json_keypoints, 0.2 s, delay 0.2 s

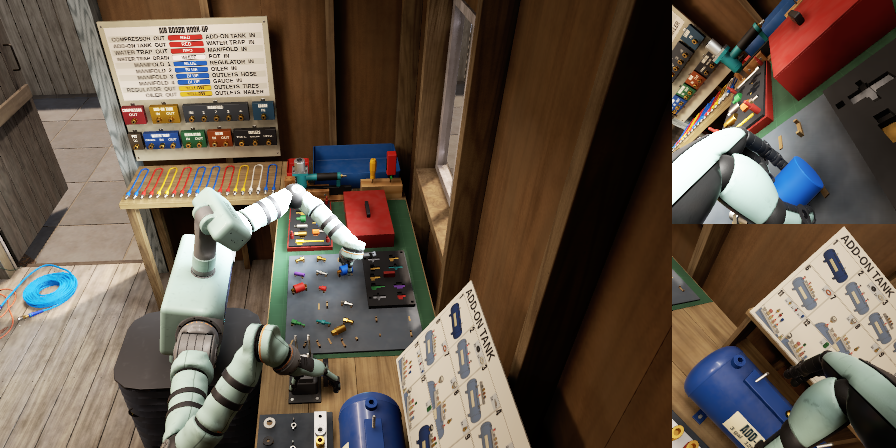R 387 -399 360, 0 0 -100, 100 0 0, 81, tips 13 -10 103, 18 89 104, 3 90 105. L 512 357 36, 0 0 -100, 33 -95 0, 27, tips 13 -12 105, 13 -67 106, 5 -36 62. Base. Camera 420 -1111 1359, 3 80 -60, 100 -6 -2
{"right": {"points": [386.9, -399.0, 479.6, 336.6, -398.8, 359.6, 437.2, -398.9, 359.6], "thumb": [12.7, -10.4, 103.3], "index": [17.8, 89.0, 104.3], "middle": [3.4, 89.7, 105.3]}, "left": {"points": [512.3, 357.3, 155.6, 519.6, 334.7, 35.6, 504.2, 379.3, 35.6], "thumb": [12.7, -11.8, 104.7], "index": [12.6, -66.6, 105.8], "middle": [5.3, -36.4, 62.1]}, "base": [0.0, 0.0, 0.000]}

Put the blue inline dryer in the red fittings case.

{"right": {"points": [387.0, -398.9, 479.7, 336.6, -398.6, 359.7, 437.2, -398.7, 359.6], "thumb": [12.6, -10.3, 103.3]}, "left": {"points": [512.3, 357.4, 155.7, 518.0, 339.6, 35.8, 505.9, 374.7, 35.7], "thumb": [12.8, -17.9, 104.7], "index": [12.6, -56.8, 105.8], "middle": [5.3, -36.5, 61.7]}, "base": [0.1, -0.1, 0.000]}
